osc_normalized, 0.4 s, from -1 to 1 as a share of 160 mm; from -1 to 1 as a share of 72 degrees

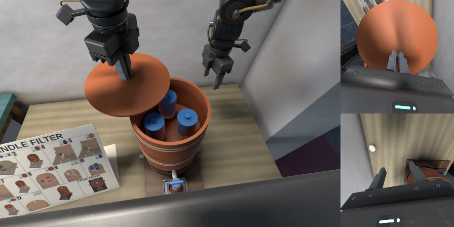R 541 -220 262, 0 0 -100, -96 -26 0, 64. L 437 61 427, 0 0 -100, 87 -50 0, 7. Base. Head -7 57. Camera 120 -8 717, 54 -7 -84, -13 -99 0

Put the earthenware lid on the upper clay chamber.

[0.000, 0.000, 0.000, 0.000, 0.000, 0.000, -0.16, -0.273, -0.387, -0.030, 0.000, 0.000, 0.000, 0.99, 0.000, 0.000, 0.000, 0.000, 0.000]
